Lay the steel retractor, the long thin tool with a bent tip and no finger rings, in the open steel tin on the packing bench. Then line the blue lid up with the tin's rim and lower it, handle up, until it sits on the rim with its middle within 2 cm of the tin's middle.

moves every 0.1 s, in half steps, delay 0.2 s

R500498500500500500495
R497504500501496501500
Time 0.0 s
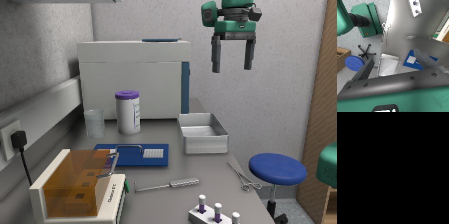C517 R544524430500600500414500449110e604452434

R493514498501490504491
R487526495503484506500
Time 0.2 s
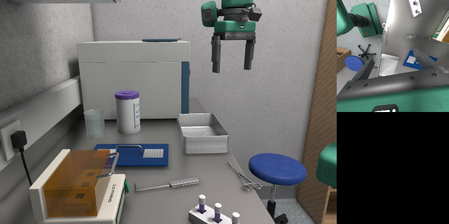C517 R544525430499600501415500448105e603452433

R480536497503476509495
R475542494503472511500
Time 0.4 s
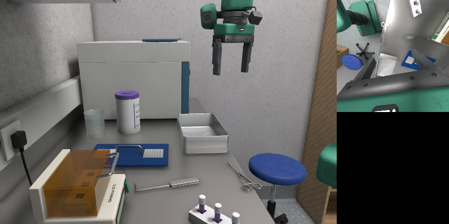C517 R543528430497600501418498443100e603453432

R472546494505468514495
R473550492505466514500
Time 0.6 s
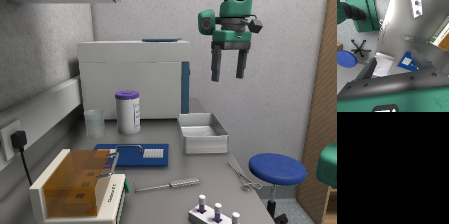C517 R540532430493600502425496434095e602454432

R473548492504468513495
R473550495505468514500
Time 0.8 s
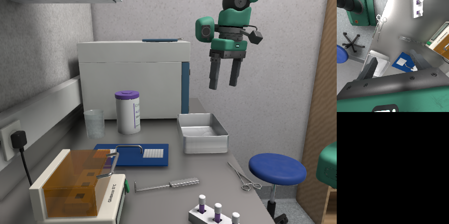C517 R536538429488599503434494425090e602456431

R472548494505466514495
R473546492505466514500
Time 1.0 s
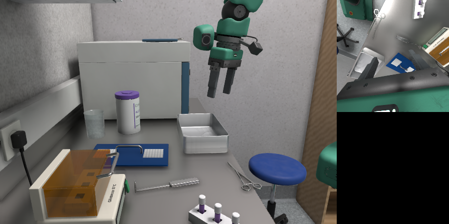C517 R533544428483599503444493418085e601459430

R473550492505466514495
R473548492505466514500
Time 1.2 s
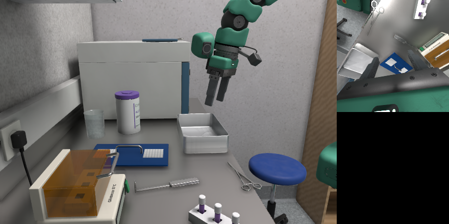C517 R530550428478598503456492411080e599461430

R473546492504466513495
R472550491504466513500
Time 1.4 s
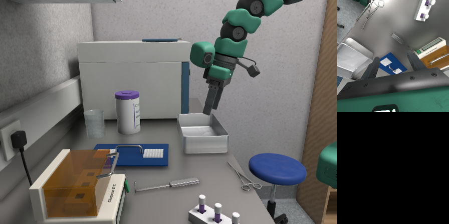C517 R527555427473596502468493406075e598464431

R472552491505466514495
R469558491504466516500
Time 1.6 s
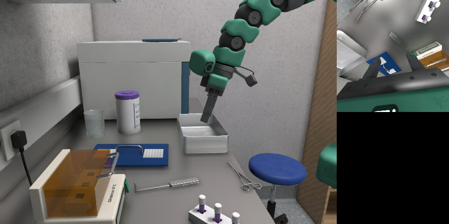C517 R524561426469595499480493402070e595467432

R468566489503466514495
R468576489504468513500
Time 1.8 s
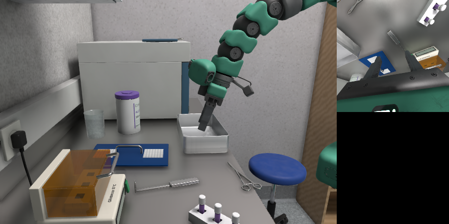C517 R521567425464593497494494400065e592470433

R465584489504468513500
R465586489504472513500
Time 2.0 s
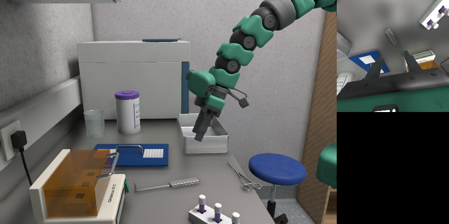C517 R517576424461592494506496400060e588476435

R466582491504478510500
R475566491501484507500
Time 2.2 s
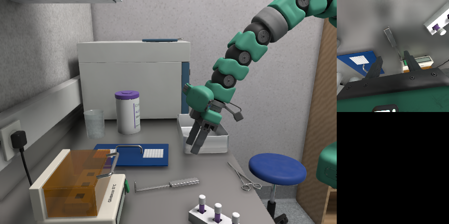C517 R513585423458590491518498402060e582483437

R485548495500490506500
R490526498
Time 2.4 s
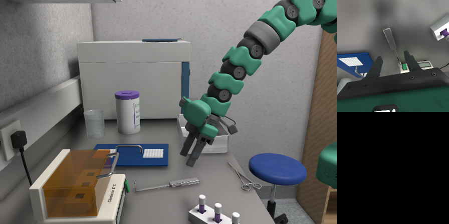C517 R510593421457590489524499403060e578489438

R497510497
R501500499500500500500
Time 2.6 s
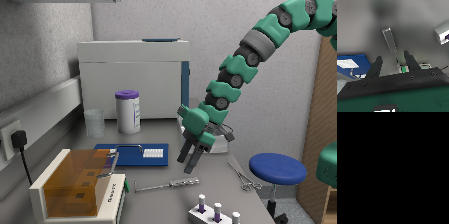C517 R509597421456589488526500403060e576492438

R501498501
hold
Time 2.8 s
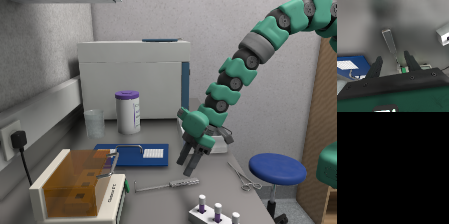C517 R509597421456589488526500403060e576492438

R497508500
R492522497
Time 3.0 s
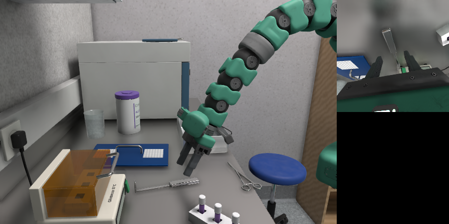C517 R509597421456589488526500403060e576492438

R486536494
R483542494
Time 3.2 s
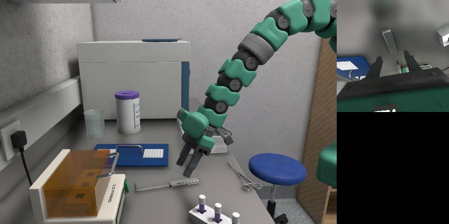C517 R508599421456589488526500403060e574494438

R485540495
R489526497501498501500
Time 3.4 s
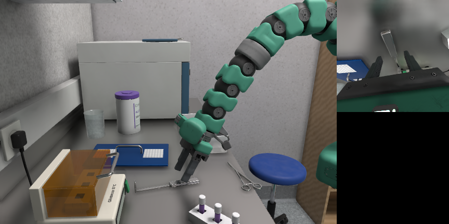C517 R507604420456589488526500403060e571498437

R494510497
R499502499
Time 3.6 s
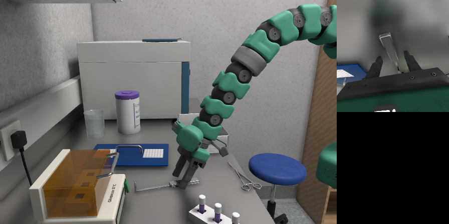C517 R505608420456589488526500403060e569501436

R500500500500500500460
R500500500500500500460
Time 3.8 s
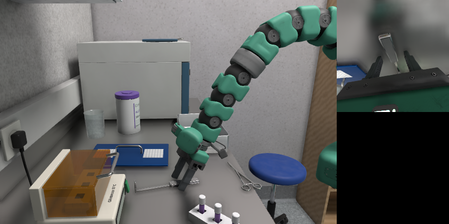C517 R505608420456589488527500404060e569502436

R500500500500500500460
R500500500500500500460
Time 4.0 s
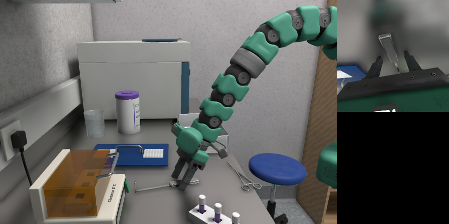C517 R505608420456589488527500404044e569502436

R500500497500500500477
hold
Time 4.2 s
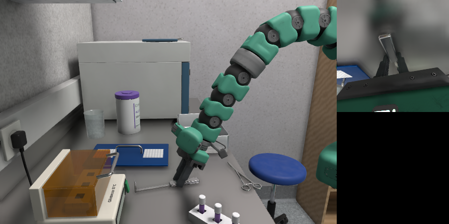C517 R505608420456589488527500404023e569502437

hold
hold
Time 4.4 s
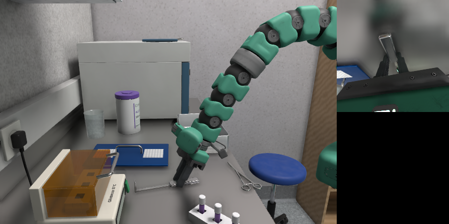C517 R505608420456589488527500404023e569502436

R499482499500502500500
R500462500
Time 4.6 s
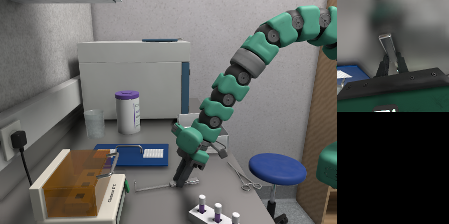C517 R505608420456589488527500404023e569502436

R501436507500506500500
R504420516500512500500
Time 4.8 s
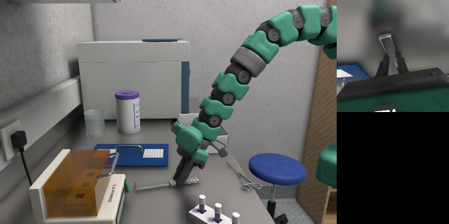C517 R505605420456589488526500403023e570499436

R511416531500520500500
R516422548500528500500
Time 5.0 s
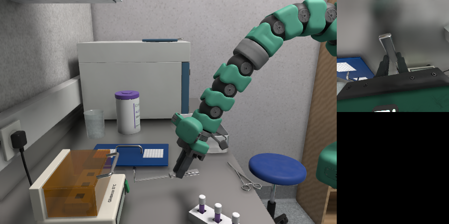C517 R505596422455589490522500402023e574493436

R517442561500532500500
R520464567501534499500
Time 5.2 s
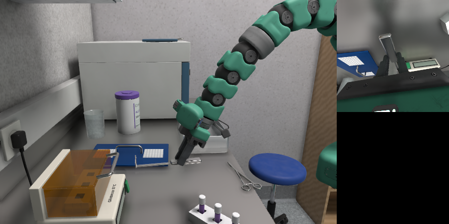C517 R507588427454589494511500401023e579486436

R521480568501536499500
R524488568501538499500
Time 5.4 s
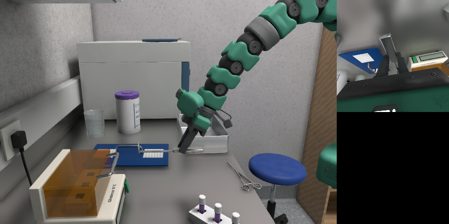C517 R509584434454589500499500400023e582483436

R525496570501538499500
R525500570501536499500
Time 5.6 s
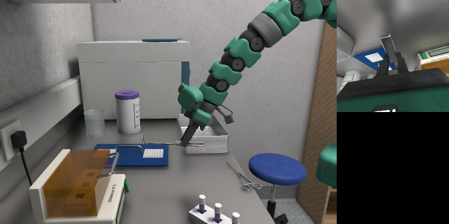C517 R511582441454589506485499401023e584482436

R525500570501536499500
R524500568501536499500
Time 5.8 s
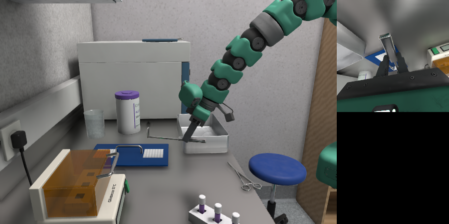C517 R514582449456589512472499404023e585481436

R524500566503536500500
R524500566503536500500
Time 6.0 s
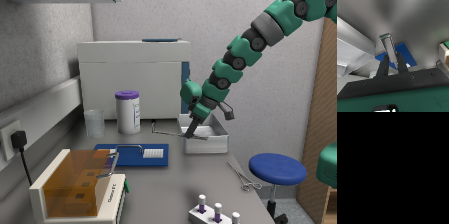C517 R516582457458589518459499409023e586481436

R525500567501538499500
R524498568501538499500
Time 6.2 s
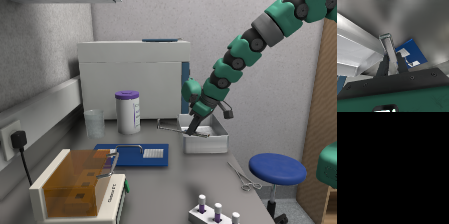C517 R519582464461589524447500415023e586482435

R525498567501536499500
R528500567501536499500e494508517
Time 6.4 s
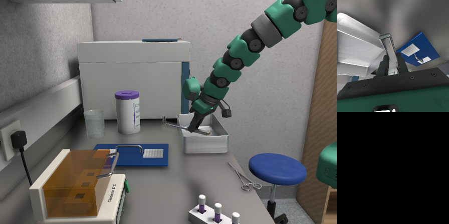C517 R521582471465589529435500424023e585483436

R527498568501536501500
R525498570501536501500
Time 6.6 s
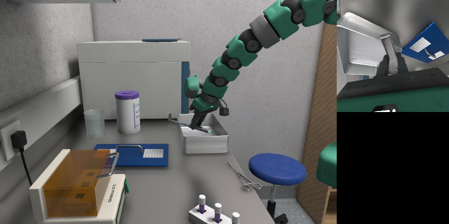C517 R524582479470589534426500433023e585484438

R527498568501536499500
R526500564501536499500
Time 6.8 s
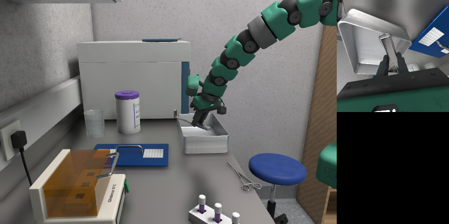C517 R527582487474589538417500444023e584485440

R519508548503532500500
R516520531501528499500
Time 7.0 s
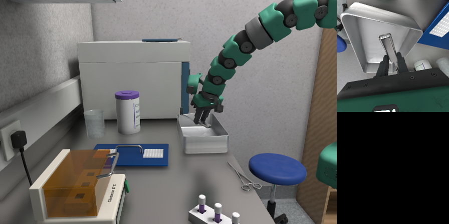C517 R530582494480589541410500456023e583486443

R511522517500522500500
R504516507501516501500
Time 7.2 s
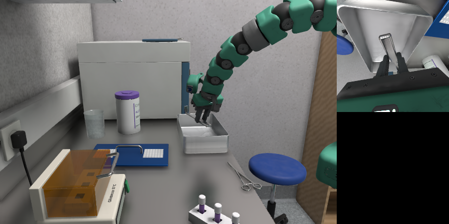C517 R531585498485589543406501466023e581489443

R500506500
hold
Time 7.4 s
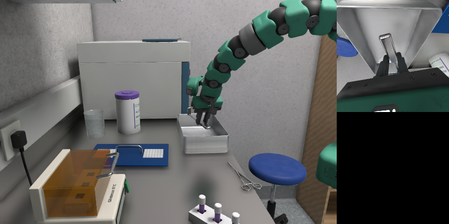C517 R532587499487589544404500472023e580491443

hold
hold
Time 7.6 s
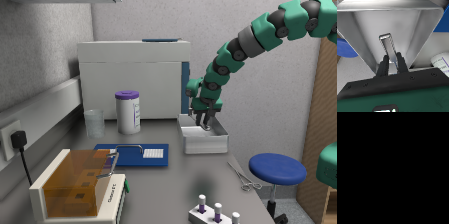C517 R532588499488589545404500473023e579492443

hold
hold
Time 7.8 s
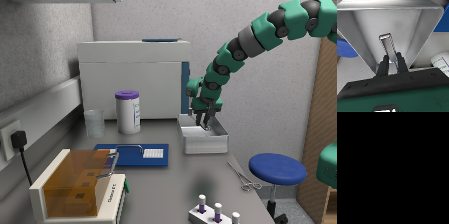C517 R532587499488589545404500473023e579492443

hold
R500494500
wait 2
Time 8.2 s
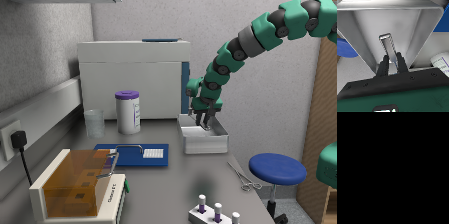C517 R532587499488589545404500473023e579492443

R501496499
hold
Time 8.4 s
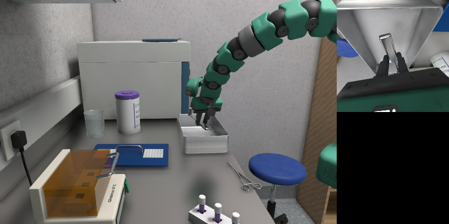C517 R532587499488589545404500473023e579492443

R501506499
R500524500
R500544500497500500500
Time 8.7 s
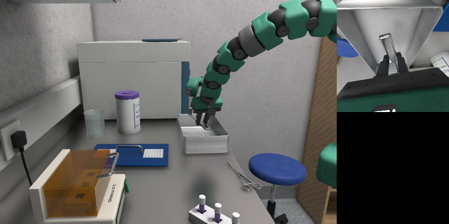C517 R532587499488589545404500473023e579492443

R501562499
R501564499
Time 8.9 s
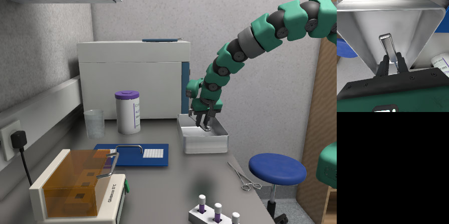C517 R532591499488589545404501473023e578495444

R504556499
R503540500
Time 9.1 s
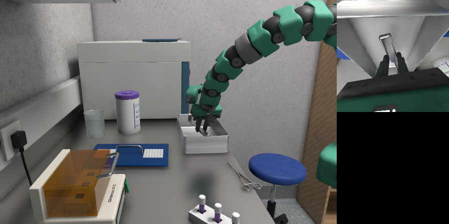C517 R532598499488589544404500473023e575500444

R501526499
R501514499
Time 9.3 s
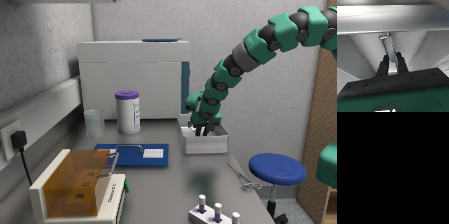C517 R532604499488589544404500473023e574504445

hold
hold
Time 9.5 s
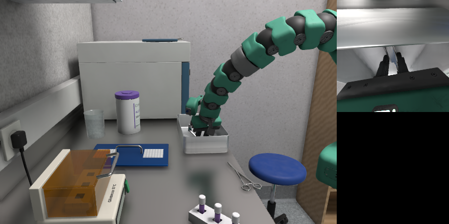C517 R532607499488589544404500473023e573505445

hold
hold
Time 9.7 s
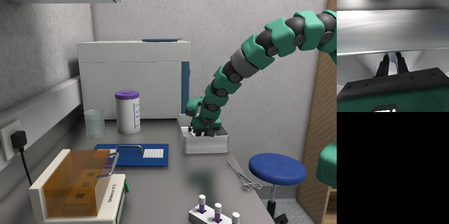C517 R532607499487589544404500473023e573505445

R501496499
R501496499500502500521
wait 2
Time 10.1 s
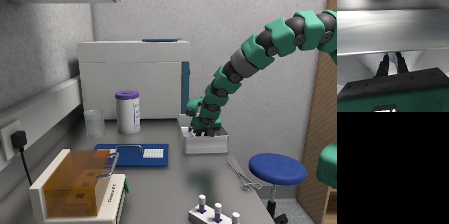C517 R532607499488589544404500473023e573505444

R500496500
hold
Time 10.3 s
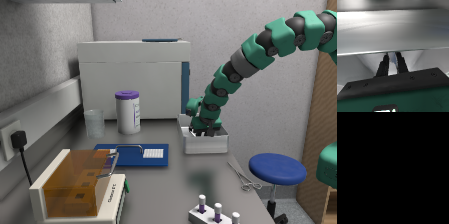C517 R532607499488589544404500474039e573505444

hold
R501480499500498500500
